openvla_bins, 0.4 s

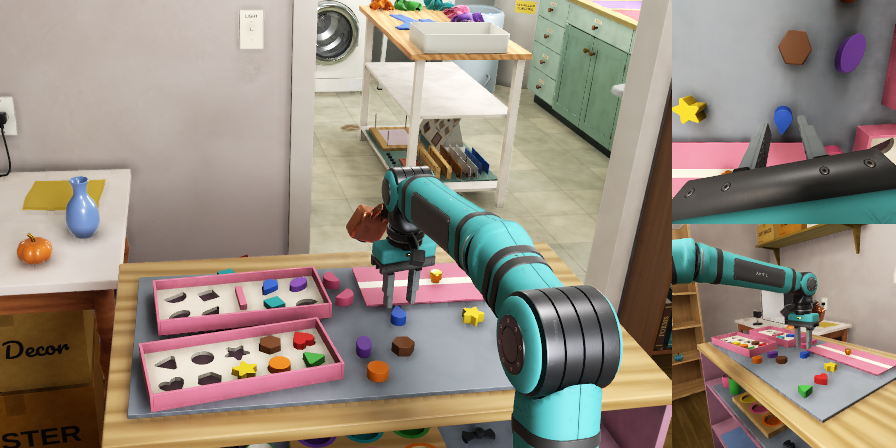R 120 141 1530, -5 90 44, -92 13 -37, 38. Base. Camera 852, 4 -90 -44

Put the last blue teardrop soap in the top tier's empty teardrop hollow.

128 131 129 128 128 128 88 128 128 128
